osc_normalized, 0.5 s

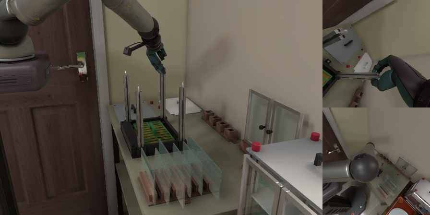R 577 138 248, 50 6 -87, -3 100 5, 15, tips 14 31 124, 24 60 126, 7 60 125, -10 43 56, -22 42 51. Base. Camera 245 -941 506, 27 90 -35, 96 -29 -1

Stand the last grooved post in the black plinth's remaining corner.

[0.011, -0.008, -0.060, 0.142, 0.540, 0.040, 1.00, 0.001, -0.007, 0.000, 0.000, 0.000, 0.000, -0.002, 0.007, 0.003, 0.001, -0.001, 0.008, -0.002, 0.000, 0.007, 0.000, 0.000, 0.000]
